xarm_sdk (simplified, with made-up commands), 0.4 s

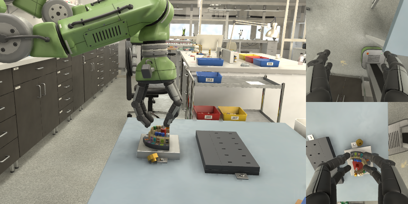R 484 -155 93, 7 -6 -100, -95 30 -9, 30, tips 18 -23 146, 18 23 147, -18 24 147, -18 -24 147. L 453 332 157, 0 0 -100, 0 -100 0, 126, tips 18 74 147, 18 -74 147, -18 -74 147, -18 74 147. Base. Camera 413 -821 298, 8 97 -24, 100 -8 2
right.set_servo_cartesian([484.2, -155.1, 93.1, -175.0, -2.1, -107.7])
right.set_gripper_position(202)
right.move_thumb(18.3, -23.3, 146.4)
right.move_index(18.4, 22.7, 146.9)
right.move_middle(-18.4, 23.7, 146.7)
right.move_ring(-18.4, -23.9, 146.6)
left.set_servo_cartesian([452.8, 332.4, 157.1, -180.0, 0.0, 0.0])
left.set_gripper_position(850)
left.move_thumb(18.4, 74.0, 146.6)
left.move_index(18.4, -74.1, 146.5)
left.move_middle(-18.4, -74.1, 146.5)
left.move_ring(-18.4, 74.1, 146.5)
base.move(0.0, 0.0, 0.0)

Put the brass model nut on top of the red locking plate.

right.set_servo_cartesian([487.1, -168.6, 91.1, -168.9, 1.8, -139.8])
right.set_gripper_position(197)
right.move_thumb(18.3, -22.3, 146.4)
right.move_index(18.4, 22.9, 146.9)
right.move_middle(-18.4, 23.1, 146.7)
right.move_ring(-18.4, -23.3, 146.6)
left.set_servo_cartesian([452.7, 332.2, 157.2, -180.0, 0.1, 0.0])
base.move(-0.1, 0.1, 0.0)
